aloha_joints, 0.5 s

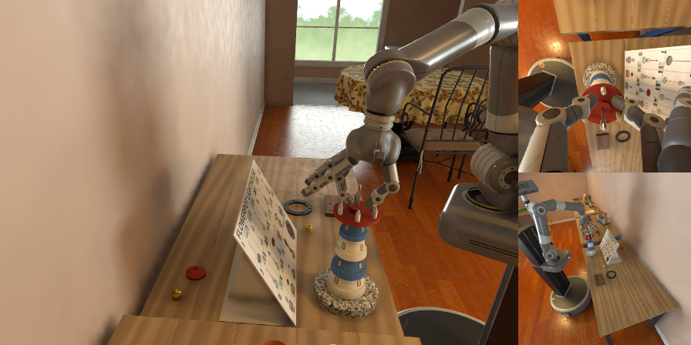R joints -32 7 31 103 -28 79 20, 307 419 326, 6 5 -100, 92 38 8, 24, tips 0 -24 176, 30 122 159, 0 23 178, -30 120 161. Torso joints 645. Base. Camera 72 1185 759, 50 -75 -43, -83 -56 1
[-0.551, 0.122, 0.544, 1.794, -0.492, 1.382, 0.344, 0.16, 0.000, -0.024, 0.176, 0.030, 0.122, 0.159, 0.000, 0.023, 0.178, -0.030, 0.120, 0.161, 0.645, 0.000, 0.000, 0.000]

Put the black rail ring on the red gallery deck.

[-0.493, 0.057, 0.510, 1.824, -0.456, 1.410, 0.228, 0.55, 0.000, -0.057, 0.176, 0.030, 0.126, 0.156, 0.000, 0.056, 0.178, -0.030, 0.124, 0.157, 0.645, 0.000, 0.000, 0.000]
